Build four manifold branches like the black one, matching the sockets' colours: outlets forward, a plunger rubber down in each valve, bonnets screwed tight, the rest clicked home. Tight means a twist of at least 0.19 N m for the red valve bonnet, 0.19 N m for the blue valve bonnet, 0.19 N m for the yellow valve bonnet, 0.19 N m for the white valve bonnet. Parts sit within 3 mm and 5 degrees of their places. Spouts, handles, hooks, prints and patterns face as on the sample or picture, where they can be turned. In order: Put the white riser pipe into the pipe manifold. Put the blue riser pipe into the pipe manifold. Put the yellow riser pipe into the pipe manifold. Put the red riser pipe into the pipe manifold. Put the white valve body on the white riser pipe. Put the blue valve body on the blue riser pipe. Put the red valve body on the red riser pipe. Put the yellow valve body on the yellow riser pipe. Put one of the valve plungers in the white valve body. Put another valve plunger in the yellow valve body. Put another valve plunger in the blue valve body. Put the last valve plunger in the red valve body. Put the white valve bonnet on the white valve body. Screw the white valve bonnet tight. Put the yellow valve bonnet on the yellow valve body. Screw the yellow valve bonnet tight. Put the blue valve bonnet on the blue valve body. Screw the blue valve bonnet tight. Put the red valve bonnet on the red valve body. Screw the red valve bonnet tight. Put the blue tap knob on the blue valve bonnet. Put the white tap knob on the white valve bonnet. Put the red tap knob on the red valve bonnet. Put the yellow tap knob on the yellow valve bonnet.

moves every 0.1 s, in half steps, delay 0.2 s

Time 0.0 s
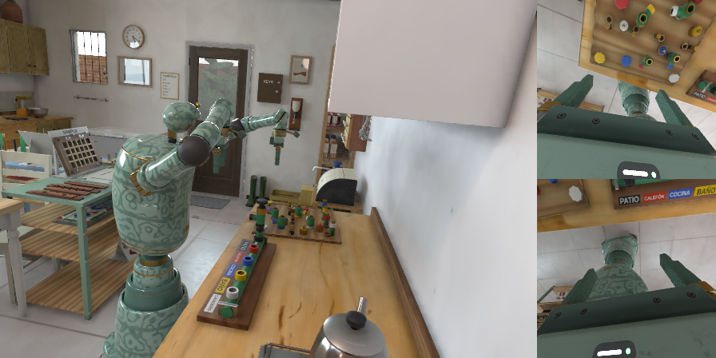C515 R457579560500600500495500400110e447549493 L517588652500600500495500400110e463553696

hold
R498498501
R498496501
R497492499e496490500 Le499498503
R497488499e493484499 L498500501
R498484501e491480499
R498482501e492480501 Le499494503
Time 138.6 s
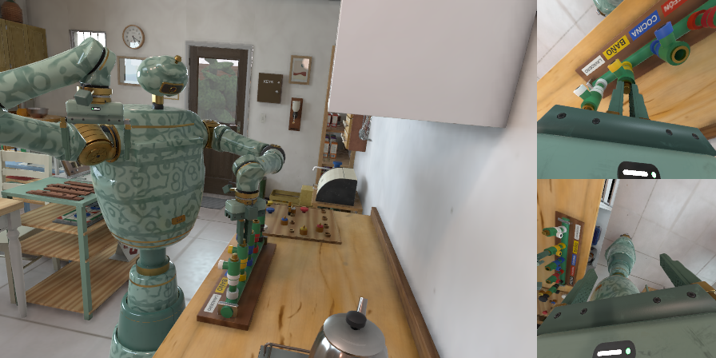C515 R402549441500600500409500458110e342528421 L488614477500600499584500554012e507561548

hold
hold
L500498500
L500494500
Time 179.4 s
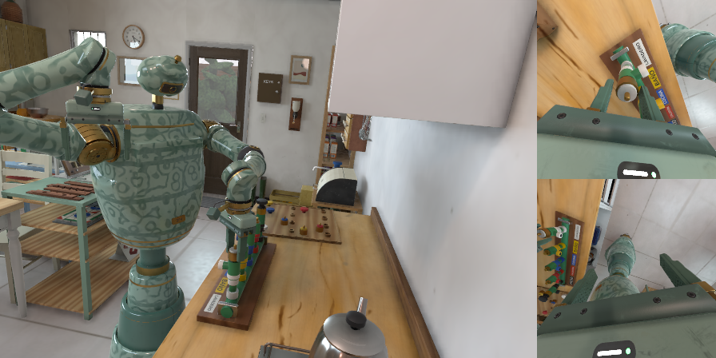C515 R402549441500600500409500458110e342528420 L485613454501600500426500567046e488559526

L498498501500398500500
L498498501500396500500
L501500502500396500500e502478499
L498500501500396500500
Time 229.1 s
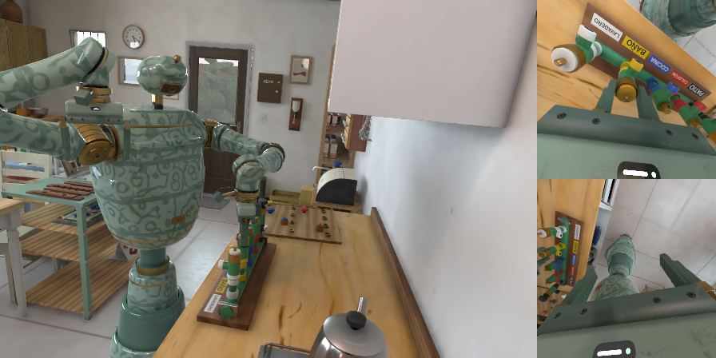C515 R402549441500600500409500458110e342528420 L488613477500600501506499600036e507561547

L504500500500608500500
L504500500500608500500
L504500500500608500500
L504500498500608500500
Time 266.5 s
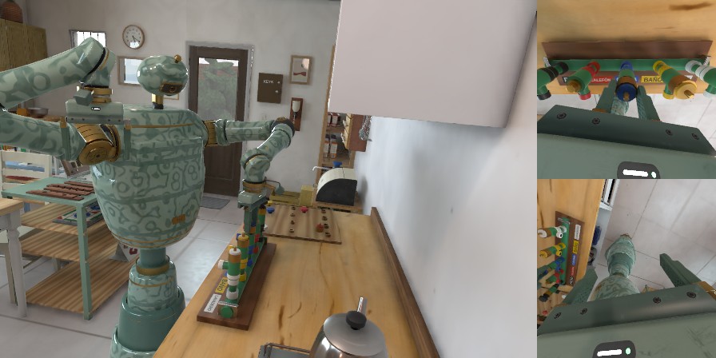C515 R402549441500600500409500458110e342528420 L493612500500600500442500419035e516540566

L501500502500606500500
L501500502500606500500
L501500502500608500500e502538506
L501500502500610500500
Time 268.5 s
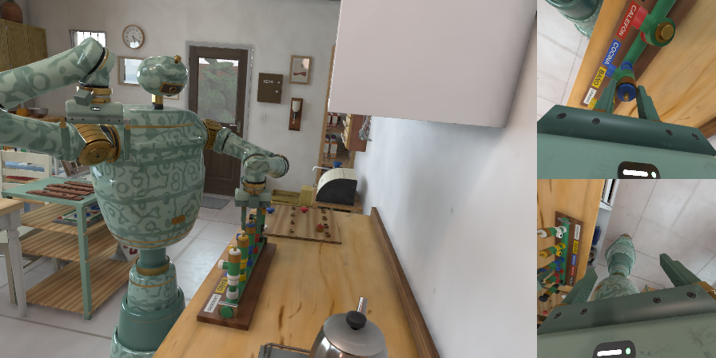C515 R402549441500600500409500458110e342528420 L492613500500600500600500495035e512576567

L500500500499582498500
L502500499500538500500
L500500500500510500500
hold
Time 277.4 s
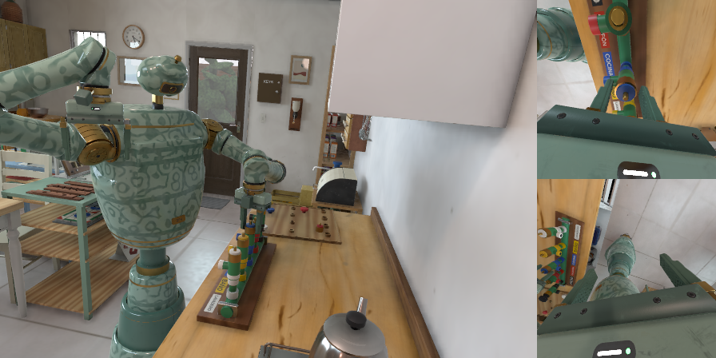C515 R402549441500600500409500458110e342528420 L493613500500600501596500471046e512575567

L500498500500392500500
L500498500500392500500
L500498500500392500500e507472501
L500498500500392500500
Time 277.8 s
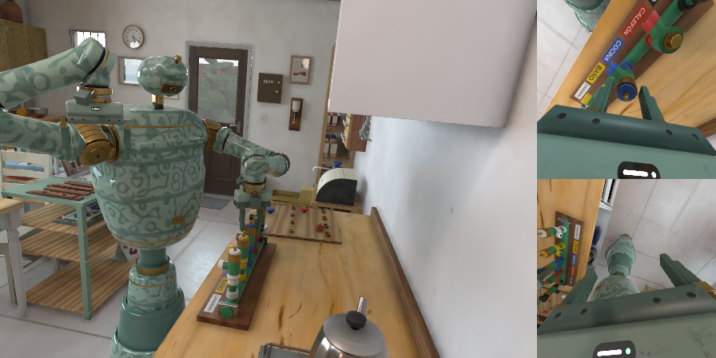C515 R402549441500600500409500458110e342528420 L493613500500600500586500551046e515568568

L498500501500392500500
L498500501500392500500
L501498502500392500500
L501498502500392500500e504474500
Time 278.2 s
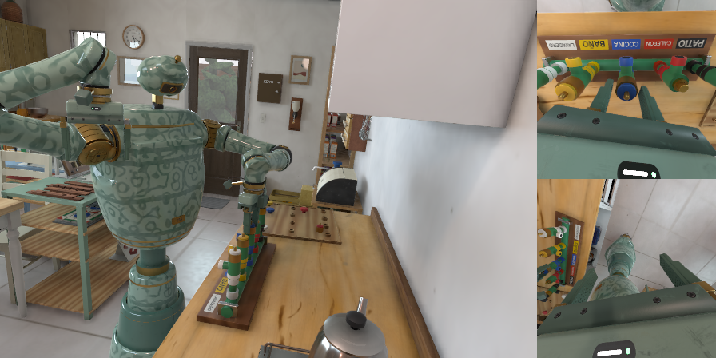C515 R402549441500600500409500458110e342528420 L493613500500600501521499598046e516561568

L498498501500392500500
L498498501500394500500
L500498500500394500500
L500498500500392500500
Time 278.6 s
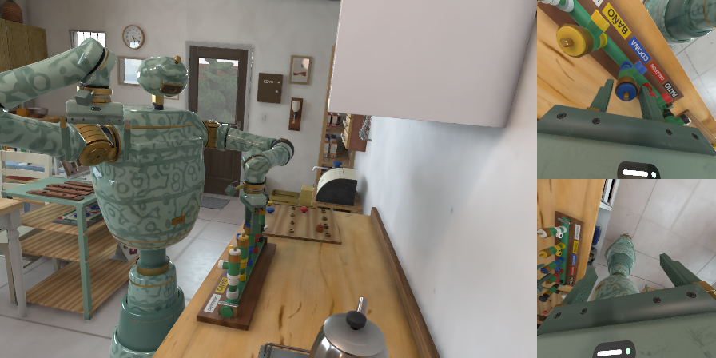C515 R402549441500600500409500458110e342528420 L493613500500600500442500581046e517554568

L498498501500392500500
L498498501500392500500e498474496
L498500501500392500500
L500500500500392500500
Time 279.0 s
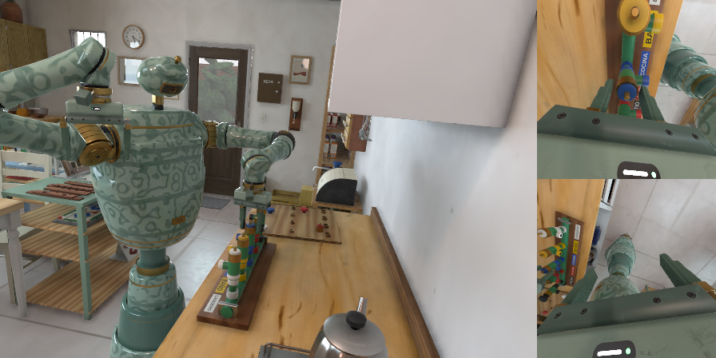C515 R402549441500600500409500458110e342528420 L493613500500600500401500513046e517547568

L500498500500392500500
L498498501500392500500
L498498501500392500500
L500498500500394500500
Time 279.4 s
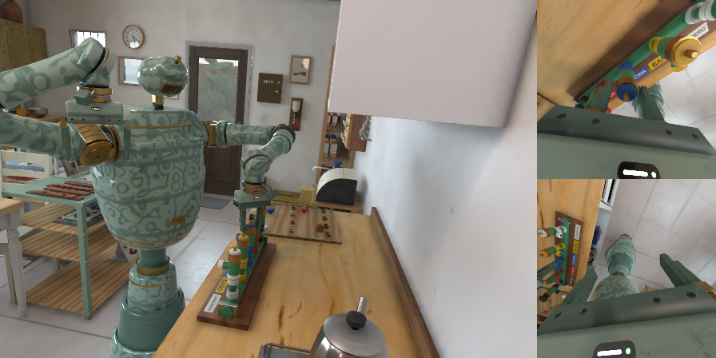C515 R402549441500600500409500458110e342528420 L493613500500600501424501435046e516540566

L501498502500392500500
L499500503500392500500e492470497
L498500501500400500500
L500498500500438500500
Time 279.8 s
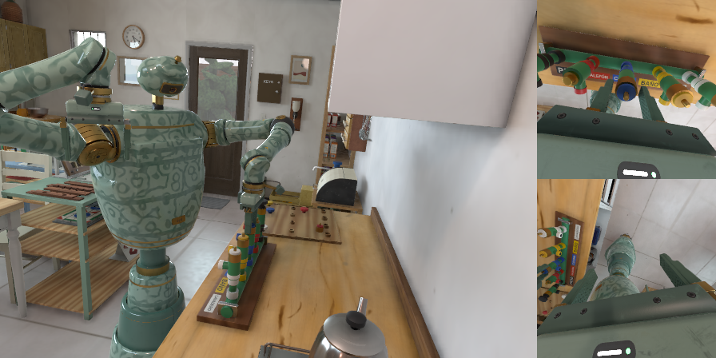C515 R402549441500600500409500458110e342529420 L493613500500600501496501400046e514533565

hold
hold
L500500500500500500495
hold
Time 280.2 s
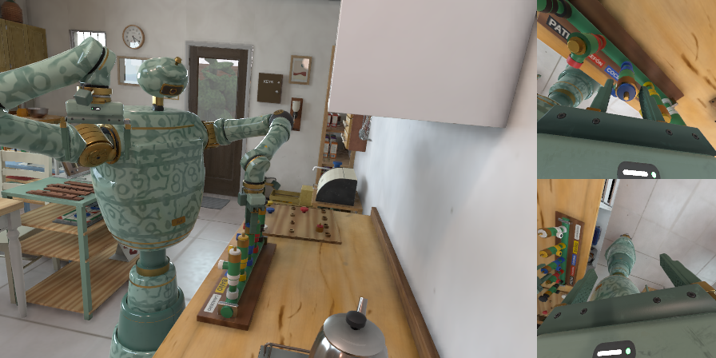C515 R402549441500600500409500458110e342529421 L493613500500600501533501406046e513530564

L498500501500500500495
hold
L500500500500500500495
hold
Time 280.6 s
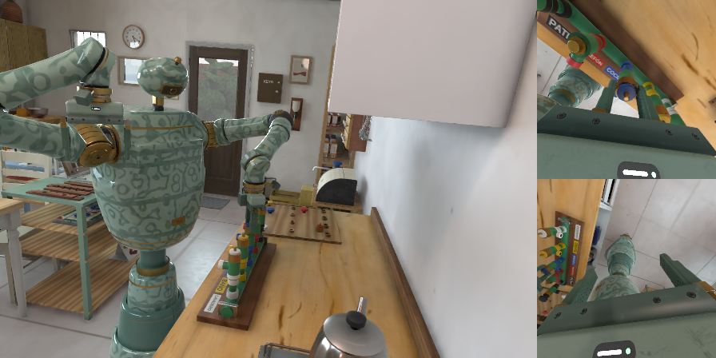C515 R402549441500600500409500458110e342529421 L493613500500600501534501406036e513530564

L498500501500508500500
L498500501498546501500
L500500500498584501500
L500500500500602500500
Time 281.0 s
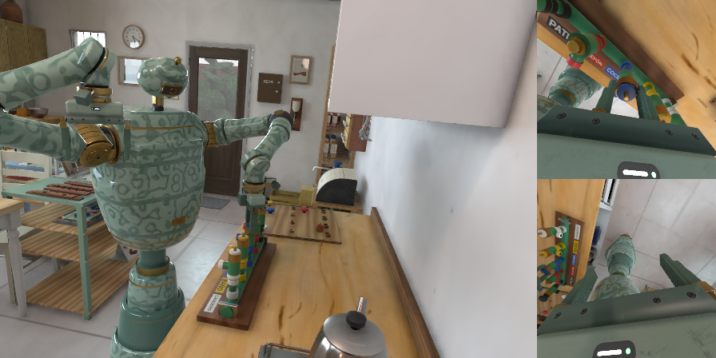C515 R402549441500600500409500458110e342529421 L493613500500600501527501404036e514532564

L498500501500604500500
L498500501498604501500
L500500500501604502500
L500500500501604502500
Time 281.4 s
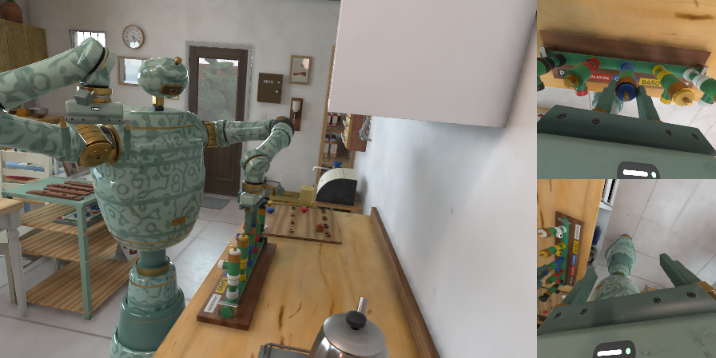C515 R402549441500600500409500458110e342529421 L493613500500600501453501412036e516539566

L499500503498604501500
L499500503498604501500
L500500500501604502500
L500500500500604500500
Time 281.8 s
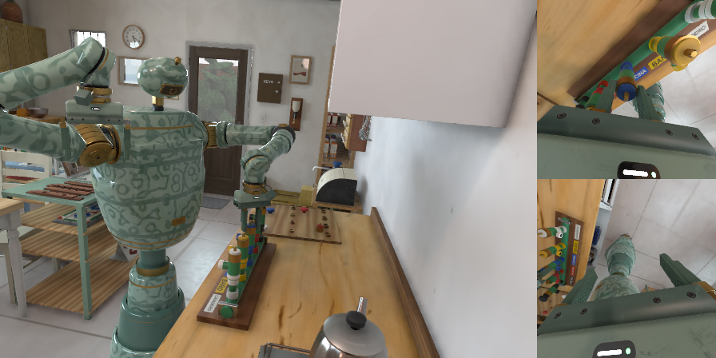C515 R402549441500600500409500458110e342529421 L493613500500600500404501472036e517546567

L501500502500604500500
L501500502501604502500e500538504
L501500502500606500500
L501500502500604500500
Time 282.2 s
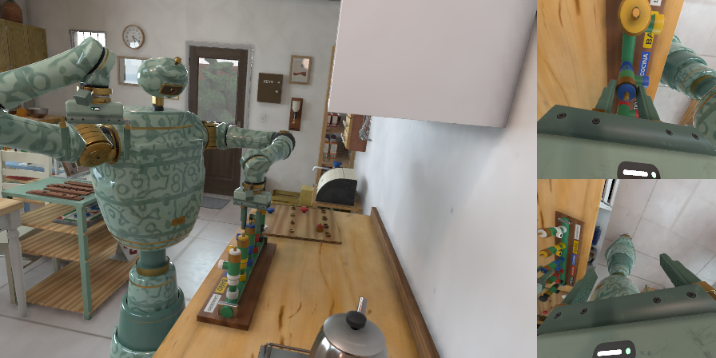C515 R402549441500600500409500458110e342528421 L493613500500600500413500549036e517553568

L501500502500604500500
L501500502500604500500
L501500502500604500504
L501500502502604499500
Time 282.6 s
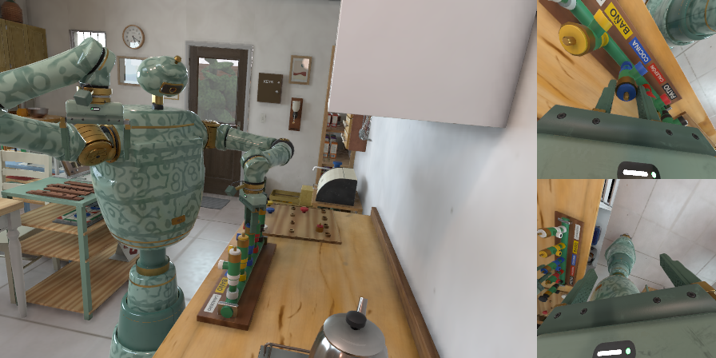C515 R402549441500600500409500458110e342528420 L492613500500600500475500597036e517559569

L500500500502604499500e492534497
L501500502500604500500
L501500502500604500500
L500500500502604499500
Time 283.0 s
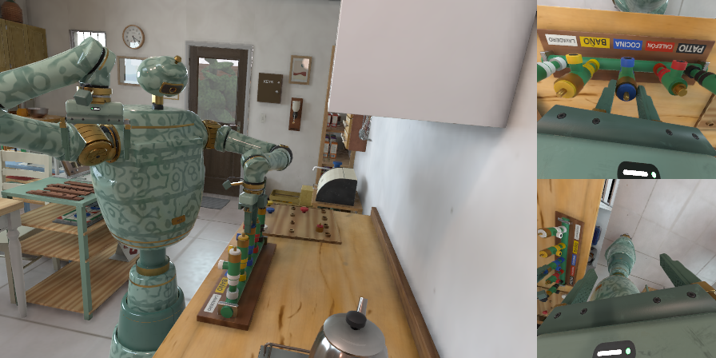C515 R402549441500600500409500458110e342528420 L492613500500600500552500585036e515567569

L500500500502604499500
L501502502500604500500e488536496
L503502501500604500500
L500502500500606500500
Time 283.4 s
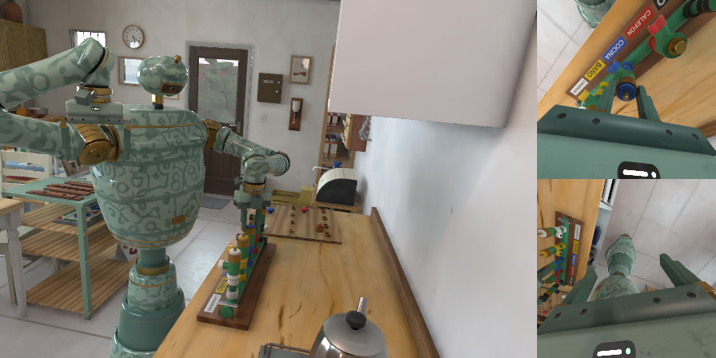C515 R402549441500600500409500458110e342528420 L492613500500600500597500523036e513573568

L500502500499600498500
L501502502500564500504
hold
hold
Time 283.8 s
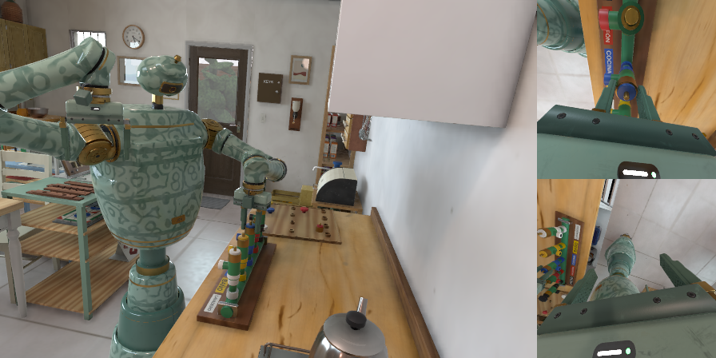C515 R402549441500600500409500458110e342528420 L492613500500600500588500453036e511578567

L500502500500504500500
hold
hold
L500502500500504500517
hold
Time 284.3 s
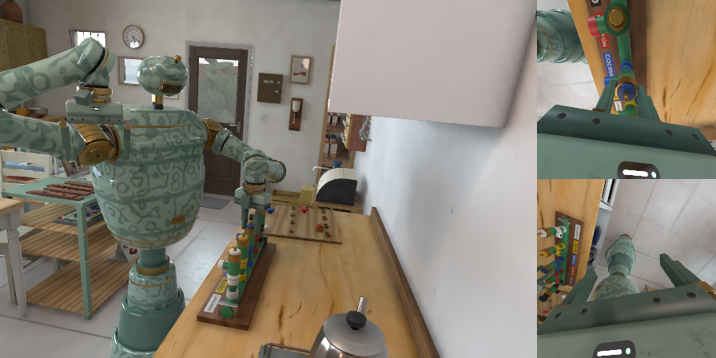C515 R402549441500600500409500458110e342528420 L492613500500600500586500450036e511578567

L500500500
hold
hold
hold
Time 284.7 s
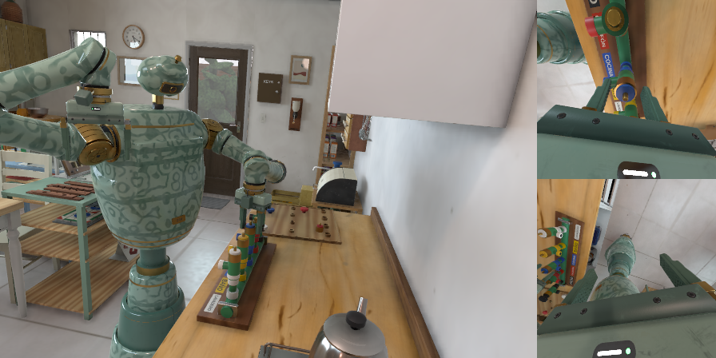C515 R402549441500600500409500458110e342528420 L493614500500600500586500448053e511578567

hold
L500500500500454500500e504492500
L498500501500408500500
L499500503500392500500
L501498502500390500500e512468504
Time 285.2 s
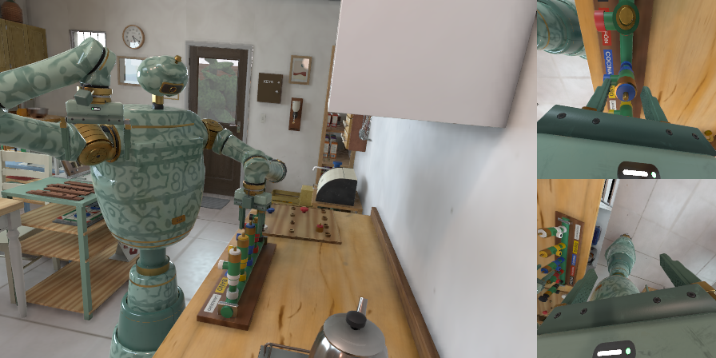C515 R402549441500600500409500458110e342528420 L492614500500600500598500480053e512576568

L500498500500390500500
L500498500500392500500
L500498500500392500500
L498498501500392500500e507470501
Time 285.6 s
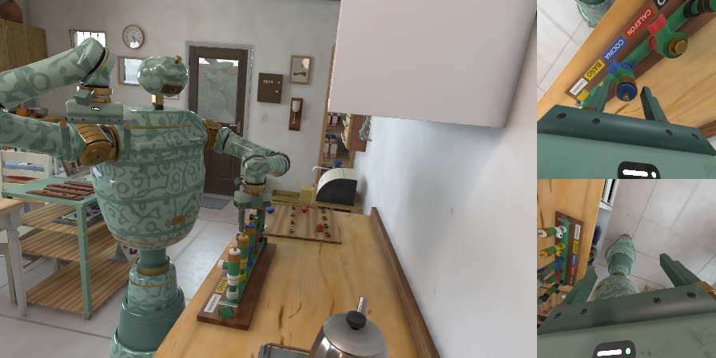C515 R402549441500600500409500458110e342528420 L493614500500600500580500559053e515568568

L499500503500390500500
L501500502500392500500
L500498500500392500500
L500498500500392500500e502472495
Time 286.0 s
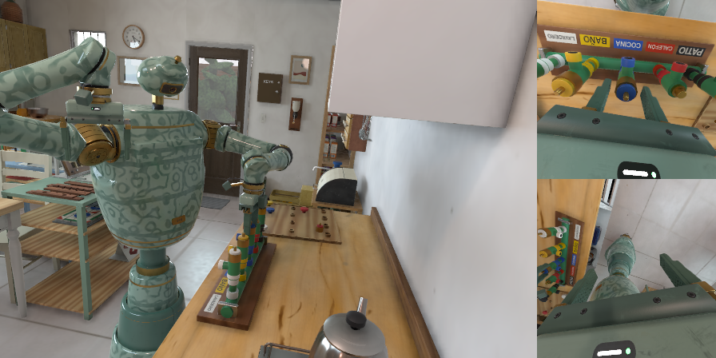C515 R402549441500600500409500458110e342528420 L493614500500600500510500600053e516561569

L498498501500392500500
L498500501500392500500
L500500500500392500500
L500494500500398500500
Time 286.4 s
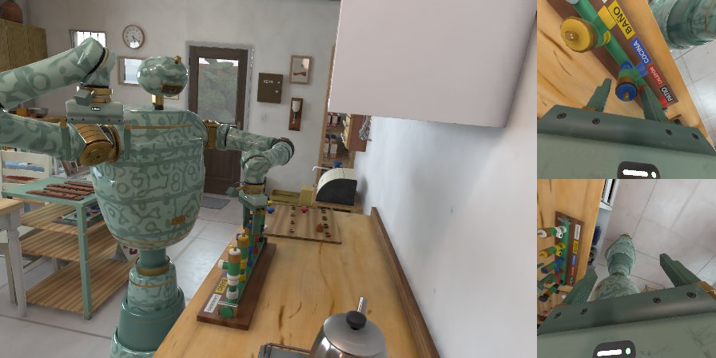C515 R402549441500600500409500458110e342528420 L493614500501600500433500574053e517555568

L498474501500436500500
L500454504
L511444517500496500500
L524448533501496502500
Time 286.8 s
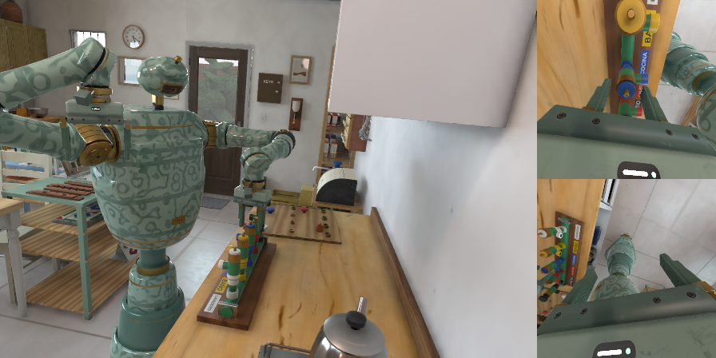C515 R402549441500600500409500458110e342528420 L493608501501600501406500534053e517546568

L541476559501494502500e512494566
L555508575500492500500e514520587
L559524582500490500500e509522589
L559528582500490500500e502524590
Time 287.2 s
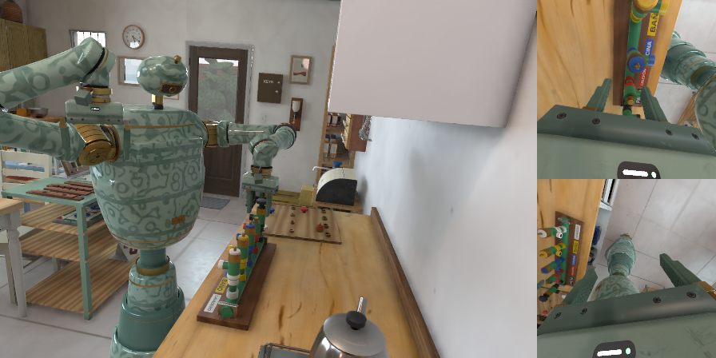C515 R402549441500600500409500458110e342528420 L501603512500600500404500529053e519545582

L559528582500492500500e496522590
L559530580502492499500
L559530580502492499500
L559528580500490500500
